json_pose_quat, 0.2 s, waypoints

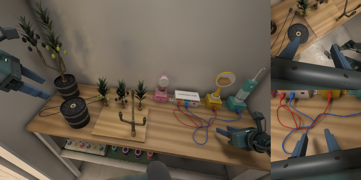R 480 -330 60, 70 24 -68, 32 -95 -1, 42. L 374 337 315, 36 -38 -85, -73 -68 -1, 76. Base. Head 8 42. Camera 112 12 580, 73 11 -67, 14 -99 0
{"right": {"position": [0.480, -0.330, 0.060], "rotation": [0.070, -0.903, -0.149, -0.396], "gripper": 0.042}, "left": {"position": [0.374, 0.337, 0.315], "rotation": [0.106, 0.882, -0.384, 0.250], "gripper": 0.076}, "base": [0.000, 0.000, 0.000], "head": [0.143, 0.735]}

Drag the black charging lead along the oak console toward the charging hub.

{"right": {"position": [0.480, -0.330, 0.059]}, "left": {"position": [0.371, 0.382, 0.267], "rotation": [0.068, 0.921, -0.331, 0.194]}}
